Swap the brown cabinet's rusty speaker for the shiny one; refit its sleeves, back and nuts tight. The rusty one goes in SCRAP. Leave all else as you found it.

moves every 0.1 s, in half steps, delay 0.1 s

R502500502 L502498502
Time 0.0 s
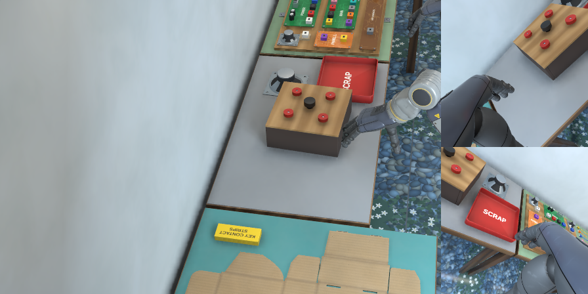C543 R626778646500600500412500547096t515488623i521606624m504606625r487607622l472604602e675774583 L569784549500600500588500453096t515512623i521394624m504394625r487393622l472396602e631787497

B503502503
B512506511
B524512522
R494502499 B534519531
B542524539
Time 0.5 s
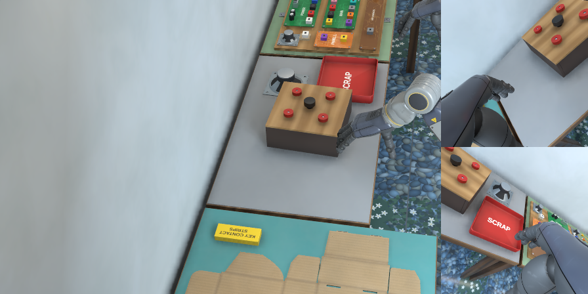C543 R615777642500600500410500543096t515488623i521606624m504606625r487607622l472604602e669774582 L563783542500600500591500457096t515512623i521394624m504394625r487393622l472396602e627787494

B548527544
B551529547
B550529548
B547527546
B542524540
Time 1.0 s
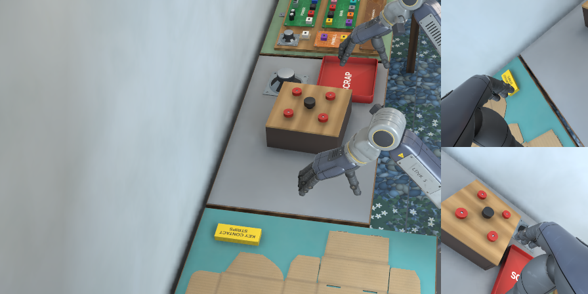C543 R571778619501600500403500526096t515488623i521606624m504606625r487607622l472604602e637774570 L538785511500600500597500474096t515512623i521394624m504394625r487393622l472396602e611787477

B535520533
L506496503 B526514524
B515508514
hold
hold
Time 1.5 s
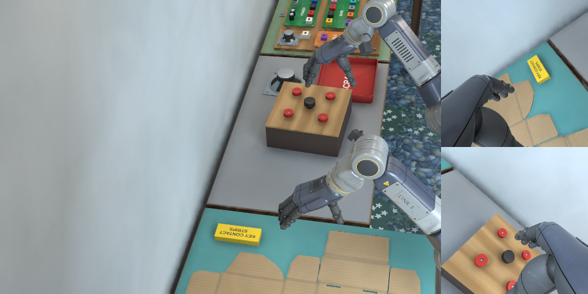C543 R550778603501600500401501517096t515488623i521606624m504606625r487607622l472604602e618774559 L528785493500600500599500483096t515512623i521394624m504394625r487393622l472396602e603787464

hold
hold
hold
hold
hold
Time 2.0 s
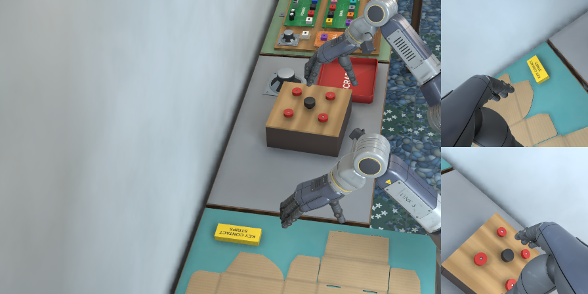C543 R551778604500600500401500517096t515488623i521606624m504606625r487607622l472604602e618774560 L528785493500600500599500483096t515512623i521394624m504394625r487393622l472396602e603787464

hold
hold
hold
hold
Ri498500500m500487500r500495501
Ri496500500m500461491r500472499l501485506
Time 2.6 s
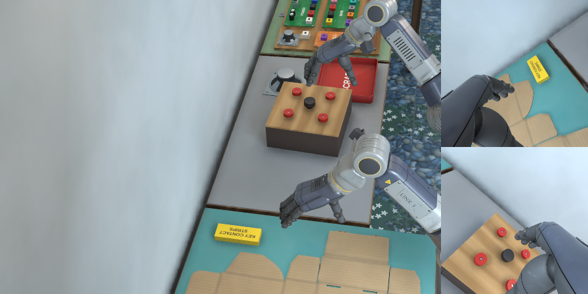C543 R551778604500600500401500517096t515488623i521606624m504606625r487607622l472604602e618774560 L528784493500600500599500483096t515512623i521394624m504394625r487393622l472396602e603787464

Ri495500500m501444468r501441477l505454502
Rm502456454r502443452l507438477
Ri498500500m502480462r504470449l505456453
Rl502485461
Rl501500480
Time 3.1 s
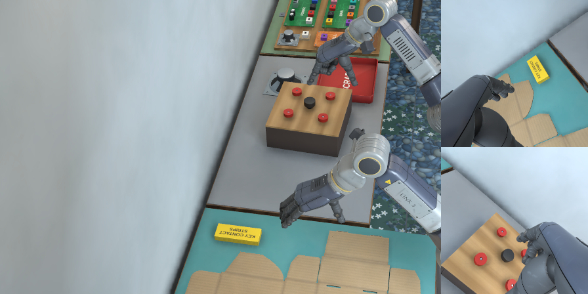C543 R551778604500600500401500517071t515488623i516605624m506544578r490540571l478538571e618774560 L528784493500600500599500483096t515512623i521394624m504394625r487393622l472396602e603787464

Rm500500498
Rr500500499l501500498
Rl500500499 Li501500500r500505501
Lm501500500r500528499l501515506
Li502500500m502500500r501559478l505546502
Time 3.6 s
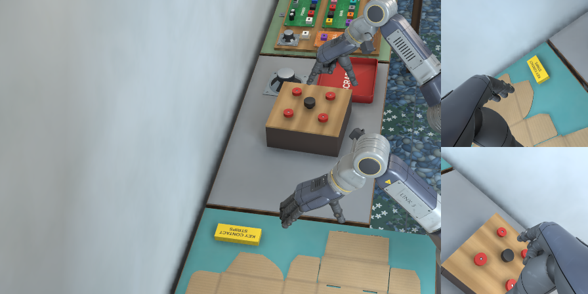C543 R551778604500600500401500517072t515488623i515606624m506544574r490540566l479539560e618774560 L528784493500600500599500483096t515512623i522395624m504394625r487397622l472396603e603787464

Lr502557452l507562477
Lr503531449l505544453
Ll502515461
Ll500500480
hold
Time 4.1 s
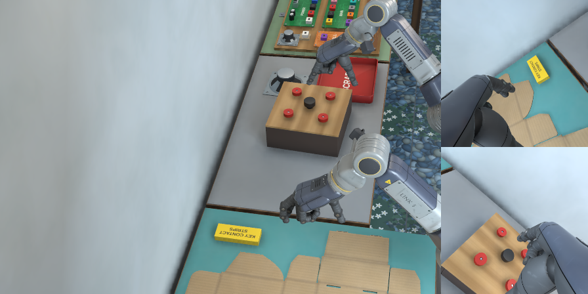C543 R551778604500600500401500517072t515488623i515606624m506544574r490540566l479539560e618774560 L528784493500600500599500483096t515512623i523394624m506394625r490460568l478461564e603787464

Lr500500499l501500498
R500494502500498502500 Ll501500499
R494486501501496504500
R488476500499496508500e485500510
R483466496500492512500e480504517
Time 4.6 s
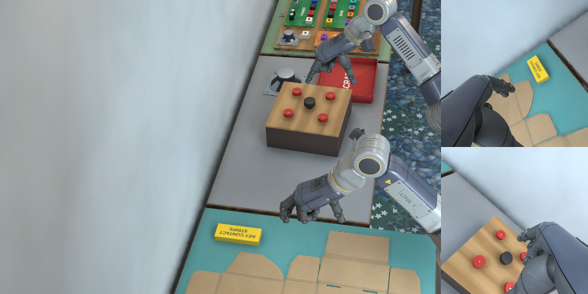C543 R550776604498600500401498515072t515488623i515606624m506544574r490540566l479539560e617774560 L528784493500600500599500483096t515512623i523394624m506394625r490460566l479461560e603787464

R479456495502488516500e478502517
R475444495503486520500e473500522
R475436493505484522500e467500527
R474430489507482523500e466500531
R476424487510478525500e463498536
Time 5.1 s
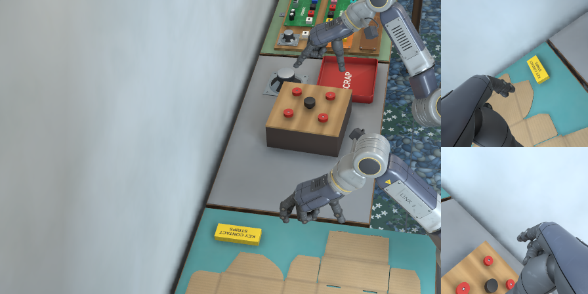C543 R542761602481598503402481502072t515488623i515606624m506544574r490540566l479539560e610774565 L528784494500600500599500483096t515512623i523394624m506394625r490460566l479461560e603787464

R480422485514474524500e459498542
R483424482517474524500e459498550
R489426477521472523500e457498556
R494434475527468520500e458498560
R498444472531466518500e461496566
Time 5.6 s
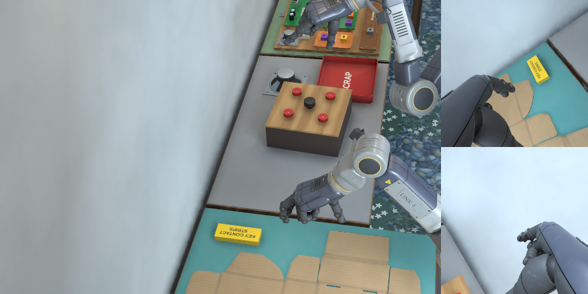C543 R536740596458590512412462472072t515488623i515606624m506544574r490540566l479539560e599773578 L528784494500600500599500483096t515512623i523394624m506394625r490460566l479461560e603787464

R502458469534466513500e464496572
R504474471540466509500e466496577
R505490475541470504500e471494581
R507500479533476502500e475490582
R506500483518486501500e478486590
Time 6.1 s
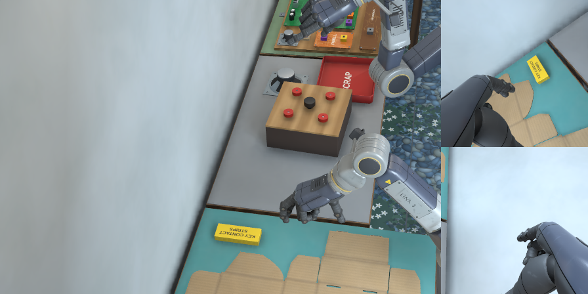C543 R535731588445578528429473435072t515488623i515606624m506544574r490540566l479539560e589771598 L528784494500600500599500483096t515512623i523394624m506394625r490460566l479461560e603787464

R504498485500498502500e483480593
R504500485486506500500e489478594
R504508485478510499500e495474598
R505524489473514494500e503474596
R506540497474516487500e511476591
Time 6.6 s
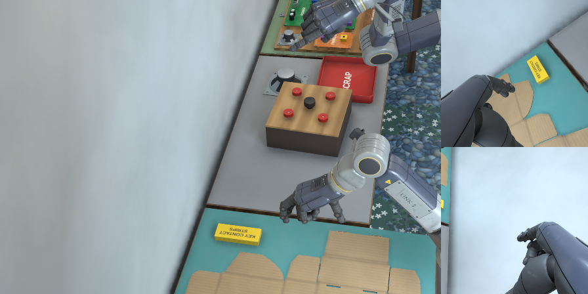C543 R536734584446580525427470438072t515488623i515606624m506544574r490540566l479539560e585765624 L528784494500600500599500483096t515512623i523394624m506394625r490460566l479461560e603787464

R506552503475516483500e516474589
R505564509477518479500e522476586
R507572519479522477500e524476573
R512574525478524475500e528478567
R514572528480526474500e529478563
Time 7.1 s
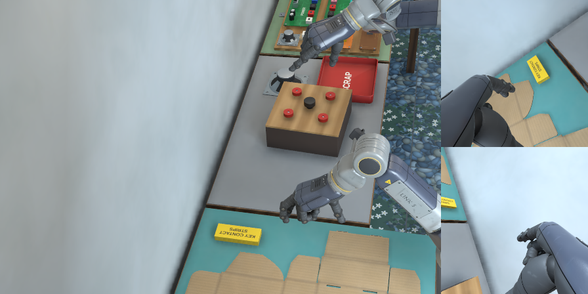C543 R538752586466593515412474460072t515488623i515606624m506544574r490540566l479539560e590758648 L528784493500600500599500483096t515512623i523394624m506394625r490460566l479461560e603787464

R515570532483526476500e530478554
R517566534483526476500e531482550
R517560534485526478500e528484543
R517552532487524482500e525486535
R516542528490520485500e522488527
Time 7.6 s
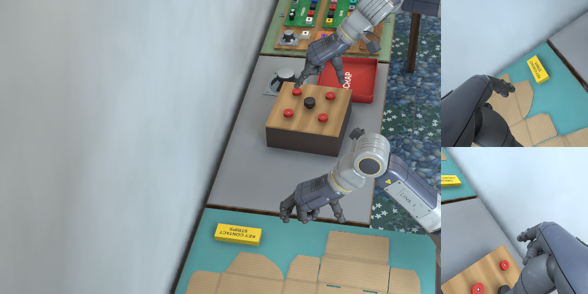C543 R542771594490599505401491487072t515488623i515606624m506544574r490540566l479539560e598752663 L528784494500600500599500483096t515512623i523394624m506394625r490460566l479461560e603787464

R513532522492516487500e517492520
R512524516495512491500e512494514
R508514511497508494500e507496509
R505504505500504498500
hold
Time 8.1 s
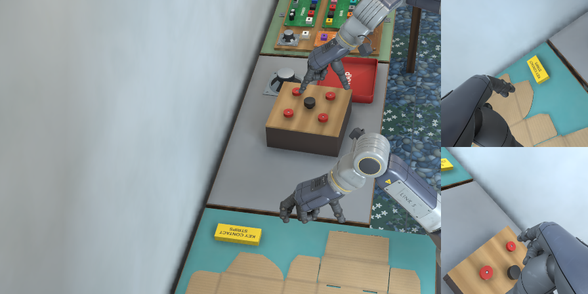C543 R545778599500600500400500499072t515488623i515606624m506544574r490540566l479539560e602750668 L528784494500600500599500483096t515512623i523394624m506394625r490460566l479461560e603787464

hold
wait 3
R504498501
hold
hold
R502498500500506500500t500502500i500499500
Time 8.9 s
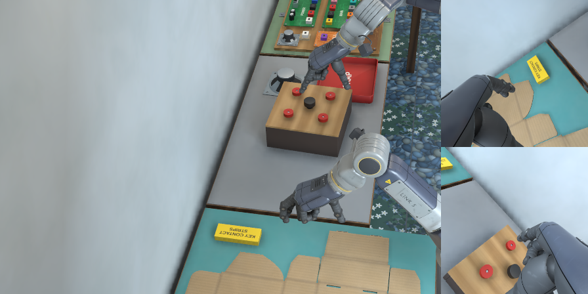C543 R546778599500600500400500500072t515488623i515606624m506544574r490540566l479539560e602750668 L528784494500600500599500483096t515512623i523394624m506394625r490460566l479461560e603787464

R502500500500516500500t500510502i500491502
R500502500500530500500t500513501i500488501
R500502498500544500500t500514501i500485501
R501504496500558500500t500511500i500488500e461480455
R501506496500566500500t500511500i500488500e461454451
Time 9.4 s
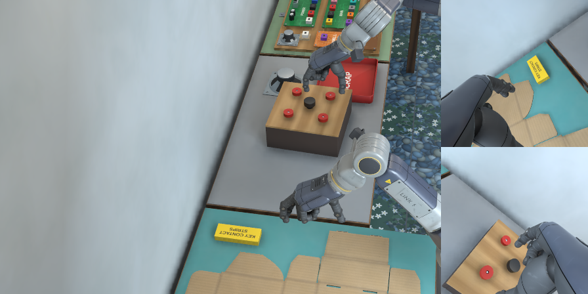C543 R545779598500600500404500527049t515503625i515590625m506544574r490540566l479539560e598749664 L528784494500600500599500483096t515512623i523394624m506394625r490460566l479461560e603787464

R502508498500570500500t500512500i500488500e465436450 Le500498500
R502508498500572500500t500511500i500489500e468434444
R500510498500572500500t500509500i500495500e474436443
R500512498500566500500t500501499i500495499e480446446
R500528498500544500500t501517496i502479495m500500498r500500498l500501498e487472461
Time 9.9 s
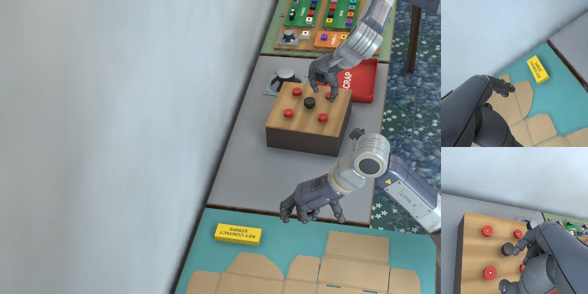C543 R545782597500600500442500582025t515519625i515575625m506544574r490540566l479539560e589733649 L528784494500600500599500483096t515512623i523394624m506394625r490460566l479461560e603787464

R502542500500522500500t500501500i500498500m500499500r500499500l500500499e493488479
R502538502t501515497i501489497m500500499r500500499l501500498e496496488
R502526502t499494501i498510502m500500501r500500501l501500501e497500492
Ri499509502e500498500
Rt499491502l500500501
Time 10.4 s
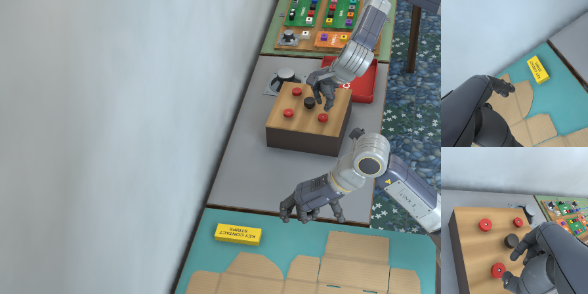C543 R545790597500600500456500590013t515527623i515567624m506544574r490540566l479539559e587729643 L528784494500600500599500483096t515512623i523394624m506394625r490460566l479461560e603787464

R502500502
hold
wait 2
R502508502
R502520500e499496496
R500532500e499490492
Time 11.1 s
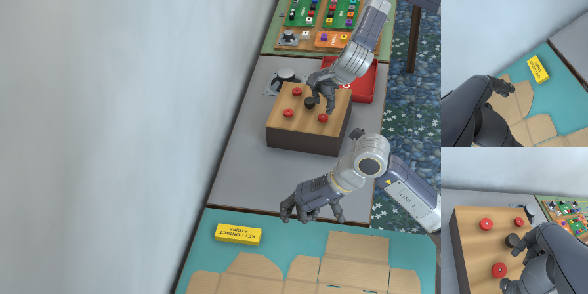C543 R545791597500600500455500590023t515520625i515573626m506544574r490540566l479539559e587729643 L528784493500600500599500483096t515512623i523394624m506394625r490460566l479461560e603787464

R500538502500502502500e497502494
R502534502
R502524502
R502512502
hold
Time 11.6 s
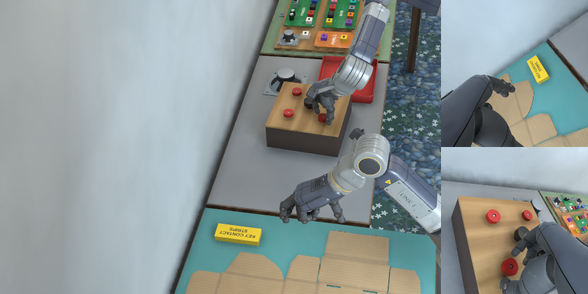C543 R545800597500600500456500590023t515520625i515573626m506544574r490540566l479539559e586730641 L528784493500600500599500483096t515512623i523394624m506394625r490460566l479461560e603787464

hold
Rt501506500i500495500
Rt501507500i500494500
Rt500506500i500494500
Rt500505500i500494500
Rt500505499i500494499
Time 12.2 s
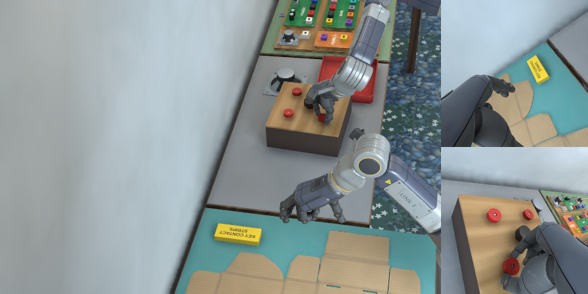C543 R545801597500600500456500590014t515526625i515568626m506544574r490540566l479539559e586731642 L528784494500600500599500483096t515512623i523394624m506394625r490460566l479461560e603787464

Rt500510497i501489497m500500497r500500497l500500498
R502500502500498500500t501514496i502486496l501500497
R502500502500484500500i502486496m500500497r500500497
R504498501500464500500t501512497i502488497m500500497r500500497l501501497
R504498501500434500500t500509498i501490498m500500497r500500497e525480549
R502498502498406500500m500500497r500500497l500500498
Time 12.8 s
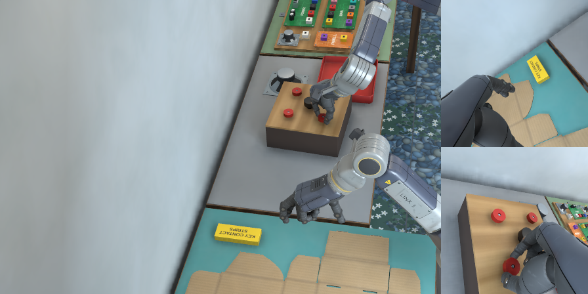C543 R545801597500600500444500583011t516528624i515565626m507544570r490540562l479540556e587730644 L528784493500600500599500483096t515512623i523394624m506394625r490460566l479461560e603787464

R502498502498394500500m500500497r500500497l500500498e554482585
R503500504500394500500t499511497i502489497m500500497l500500498
R503500504500396500500t499512497m500500497r500501498l500501498e563496576
R502500502500400500500m500500497e559486560
R502500502498414500500t499513496i502488496m500501498r499501499l500501499e546484540
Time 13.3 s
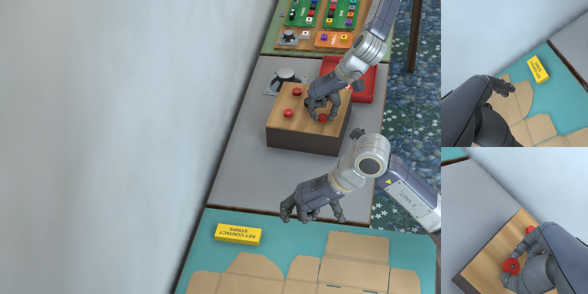C543 R545801597501600500400501501011t516528624i515565626m507544565r491540558l479540553e602725665 L528784494500600500599500483096t515512623i523394624m506394625r490460566l479461560e603787464

R501500504498432500500t499514496i502486495r499501499l500501499
R501498504498440500500t499515496i502485495m500501499
R498498502498440500500t500519494i503480493r500501499
R498498502498440500500t500520494r500501499e507568521
R498498502498440500500r500502499e500592514
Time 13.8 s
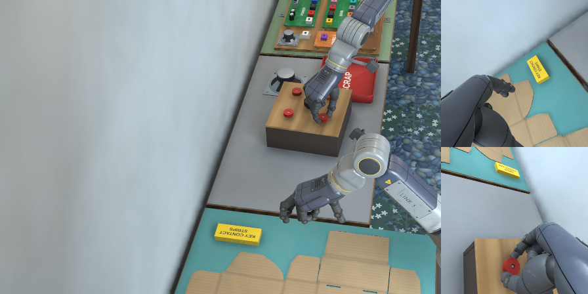C543 R545801597500600501422500437011t516529624i516565625m507545563r490542557l478542551e610727674 L528784493500600500599500483096t515512623i523394624m506394625r490460566l479461560e603787464

R498498502498438500500e494608503
R498498502500426500500e481612482
R498498502500408500500
R498500502500398498500
R498500500500394498500
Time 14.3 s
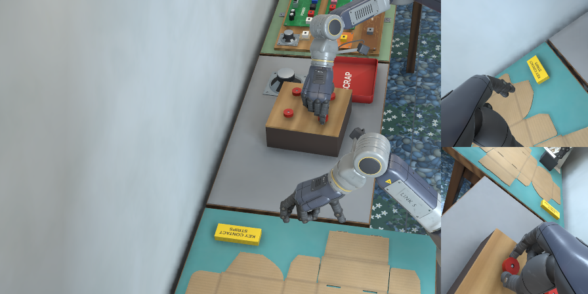C543 R545801597499600501481500402011t517529624i516565625m507545563r490543556l478542551e606752672 L529784494500600500599500483096t515512623i523394624m506394625r490460566l479461560e603787464

R500498500498406500500e435492426
R500498500498428500500t498519494i502481494
Rt499509498i501491498
R500498498500506498500t500499500i500499500
R500500498500548498500t500498500i500501500
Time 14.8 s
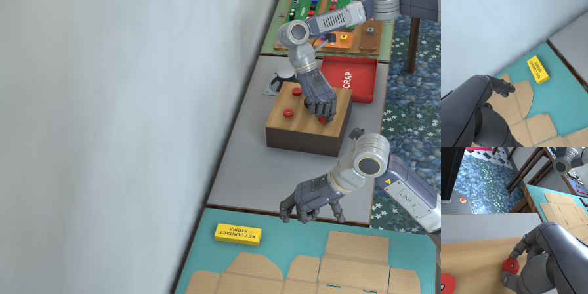C543 R545801597499600500550500414011t517529624i516566626m507545563r490543556l478542551e594752657 L528784494500600500599500483096t515512623i523394624m506394625r490460566l479461560e603787464

R500500500500586498500t500497500i500502500e551508563
R502498502500604498500t500497500i500503500
R504498501500606500500t499496500i500505500m500499503r500498502l500499502e561482564
R504498499498596500500t498497500i499504500m500498507r500497504l501498503e547458548
R504498499498580500500t498498500i499502500m500498507r500498507l501498505
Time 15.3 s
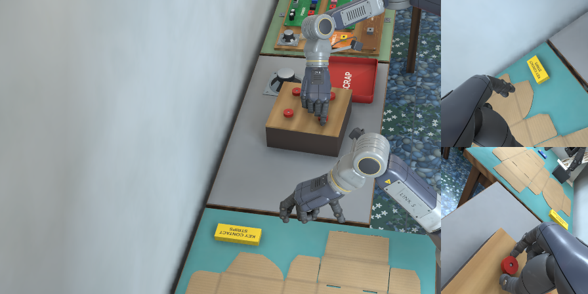C543 R544801597500600501477501403018t517524625i516570626m507545563r490543556l478541552e607752672 L528784494500600500599500483096t515512623i523394624m506394625r490460566l479461560e603787463

R502500500498570500500m500500506l500499504e514446514
R502500498500568500500m500500505r500499503e502430502
R502498500500566500500r500500502l500500502e492426489
R504498499498566500500r500500502
R504498499498568500500r500500502l501500502
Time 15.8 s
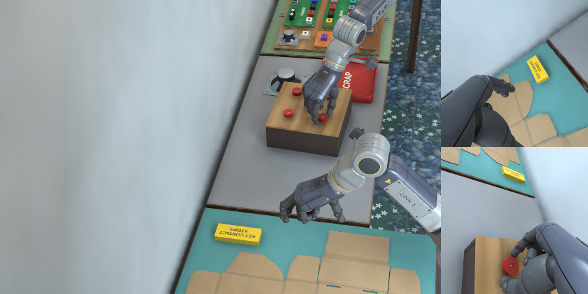C543 R545801597500600501420500440020t516522625i516572626m507543573r490540564l478539557e610734675 L528784494500600500599500483096t515512623i523394624m506394625r490460566l479461560e603787464

R500500500500574500500r500500502
R498498500500580500500e453496456
R500498500498588500500
R500498500500600500500e435504426
R500500500500608500500e433504414
